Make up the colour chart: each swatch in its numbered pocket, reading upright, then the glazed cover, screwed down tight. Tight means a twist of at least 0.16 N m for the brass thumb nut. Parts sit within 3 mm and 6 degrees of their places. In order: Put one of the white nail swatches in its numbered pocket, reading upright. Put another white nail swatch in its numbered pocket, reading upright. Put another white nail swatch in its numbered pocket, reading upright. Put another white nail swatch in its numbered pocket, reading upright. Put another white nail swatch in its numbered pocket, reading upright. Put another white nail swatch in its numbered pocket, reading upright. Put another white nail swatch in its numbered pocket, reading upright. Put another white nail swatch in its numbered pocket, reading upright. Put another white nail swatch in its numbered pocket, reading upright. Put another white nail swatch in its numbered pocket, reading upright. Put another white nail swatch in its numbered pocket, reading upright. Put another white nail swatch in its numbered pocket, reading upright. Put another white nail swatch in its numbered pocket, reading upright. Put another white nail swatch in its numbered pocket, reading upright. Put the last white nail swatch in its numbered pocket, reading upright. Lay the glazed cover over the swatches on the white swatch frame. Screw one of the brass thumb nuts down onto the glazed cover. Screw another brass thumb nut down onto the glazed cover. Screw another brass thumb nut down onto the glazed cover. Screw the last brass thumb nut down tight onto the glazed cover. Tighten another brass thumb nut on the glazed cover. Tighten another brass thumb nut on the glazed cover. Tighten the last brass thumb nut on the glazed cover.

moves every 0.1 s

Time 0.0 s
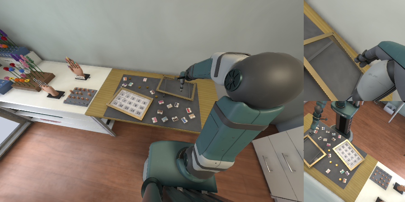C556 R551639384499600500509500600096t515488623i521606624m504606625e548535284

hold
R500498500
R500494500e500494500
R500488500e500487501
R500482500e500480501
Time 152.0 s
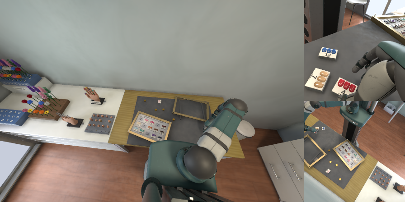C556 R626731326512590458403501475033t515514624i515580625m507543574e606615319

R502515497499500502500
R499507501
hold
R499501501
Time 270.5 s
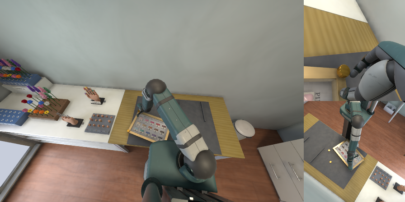C556 R470727375500600500447500585014t515526625i515567625m506543574e503591328

R479501514500498500500
R477501510500497500500
R482500500501497500500
R483499496501497501500t504505499
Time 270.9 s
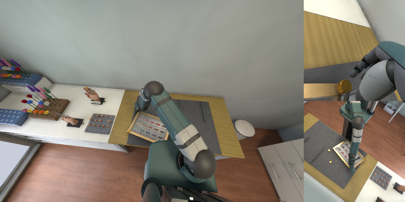C556 R463728378501600499445501583020t510520625i515567625m506543574e500594327

R485500495501497501500t507509499
R499500489500499500500t507512498
R516499483500501500500t505513498
R523499487500503500500t502508498
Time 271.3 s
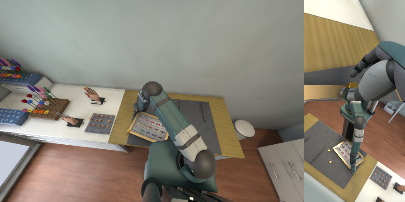C556 R462728373500600500443500582013t517528624i515567625m506543574e500592326

R519499497500503500500t499500500
R517501503500503500500t498497501
R516501505500503500500i500491499
R502501511i500490499
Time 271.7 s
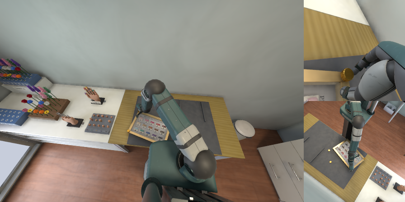C556 R469727373500600501446499584015t516527624i515572626m506543574e502591327

R484500518499499500500t499499500i500491499
R477500513500497500500i500497499
R481500502500497500500i500501500
R484499497500497500500
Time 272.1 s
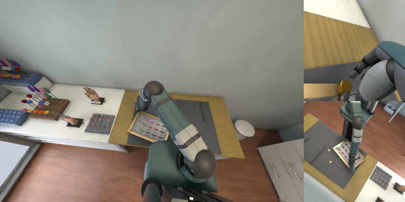C556 R462728377500600500444500583020t510519625i515565625m506543574e500594327

R485500496500497500500t506509500i500502501
R499500489501499501500t507512499
R516500483501501501500t505514499i500501500
R523499487500503500500
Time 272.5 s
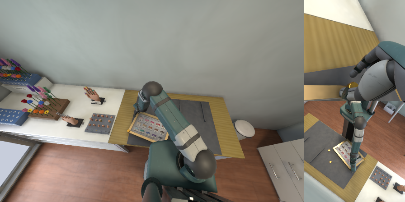C556 R462728373500600500443500582012t517528624i515567626m506543574e500593326

R519499498500503500500t499500500
R518501503499503500500t498496500
R516501505499503500500i500492499
R502500511i500490498
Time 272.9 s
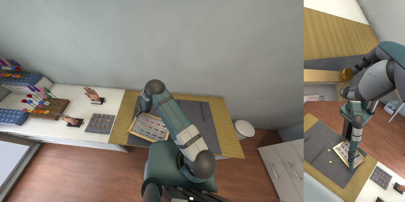C556 R469728373500600500447500585016t516527624i515572626m506543574e502591327

R484500518500499500500t499499500i500491498
R477500513500497500500i500497499
R481500502500497500500i500501500
R483499497501497500500t503505500i500502501
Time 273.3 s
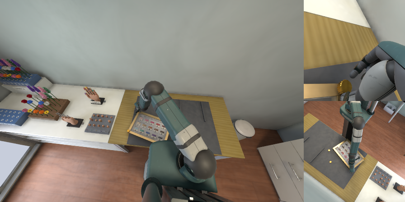C556 R462728377500600500445501583020t510519625i515565624m506543574e500594327

R485500495501497500500t506509500i500502501
R499500489t507512499
R516500483500501500500t505514498
R523499488500503500500t502508498
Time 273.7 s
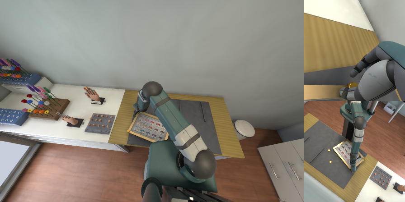C556 R462728373500600500443500582013t517528624i515567625m506543574e500592326

R520499498500503500500t499500500
R518501503500504500500t498496500
R516501504t498496501i500492499
R501500511i500490498
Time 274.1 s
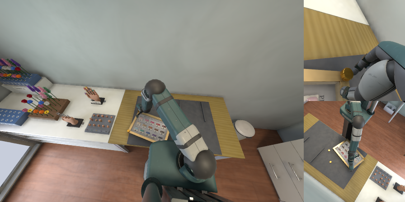C556 R469728373500600501447499584015t516527624i515572626m506543574e502591327

R484500518499499500500i500491498
R477500513500498500500i500497499
R481500502500497500500i500501501
R483499497500497500500i500503501
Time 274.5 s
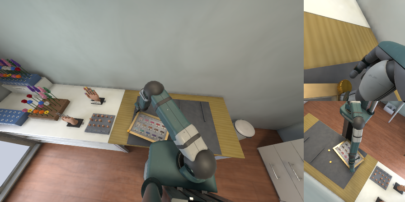C556 R463728377500600500445500584019t511520625i515565625m506543574e500594327

R485500496500497500500t506509499
R499500489t506512499
R516500483501501501500t504513498
R523499487500503501500
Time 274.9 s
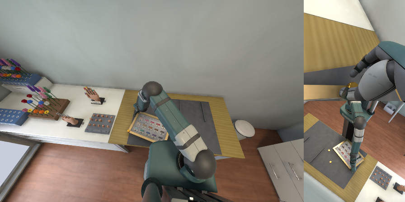C556 R462728373500600500443500582013t517528624i515567625m506543574e500592326

R519499498500503500500t499500500
R517501505499503499500t498497500i500496499
R517501508500503500500t498496501i500491499
R512500505500503500500i500490498
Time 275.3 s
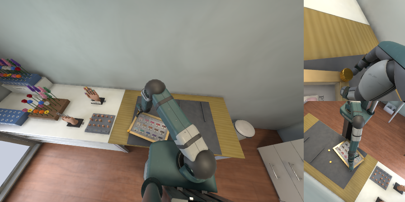C556 R469728374500600500447500585014t516528624i515571626m506543574e503592327

R505500502500501500500
Ri500499500
Ri500502501
hold
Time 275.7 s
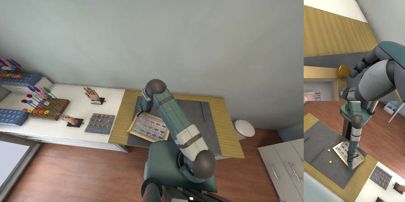C556 R470728374500600500447500585014t515526625i515566625m506543574e503592328

hold
R489500508500499500500
R478501515500498500500
R477501510500497500500
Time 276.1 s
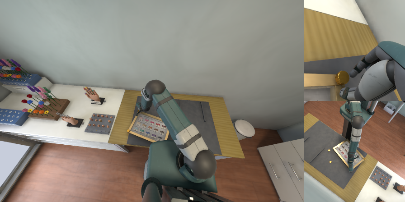C556 R466728377500600500446500584014t515526625i515567626m506543574e502593328

R481500500500497500500
R483499496500497500500
R484500495500497500500t507509499
R499500489501499501500t508513499
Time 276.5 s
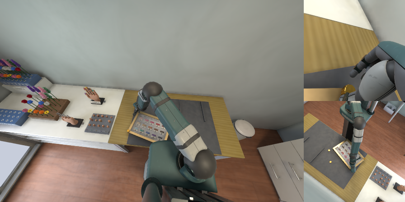C556 R460728377501600499443501582024t511516625i515567626m506543574e498595326

R516500483501501501500t505515498
R523499487500503500500t502510498
R519499497500503500500t499500500
R518501503499503500500t498496501
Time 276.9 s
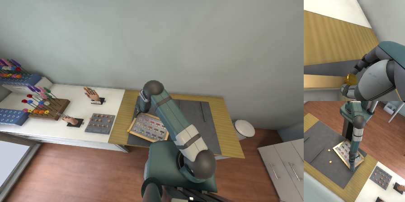C556 R465728373500600501445499583012t518531624i515574627m506543574e501592327

R516501505499503500500i500492499
R502500511i500490498
R484500517500499500500i500492498
R477500513500497499500t499499500i500498499
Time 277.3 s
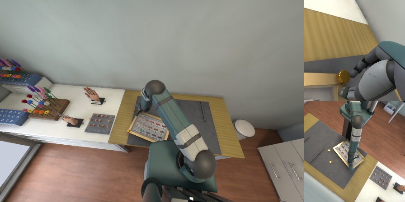C556 R465728377500600500446500584012t516527625i515565625m506543574e501593328

R481500503500497500500i500501500
R483499497501497500500t503505499i500502501
R485500495501497501500t506509499
R499500489500499500500t507513498i500501500
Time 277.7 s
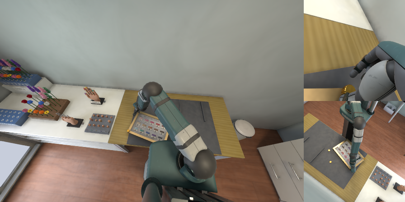C556 R459728376500600500442500582023t513517625i515567625m506543574e498595326

R516500483500501500500t505514498
R523499487500503500500t503510498
R520499497500503500500t499500500
R518501503500503500500t498497501
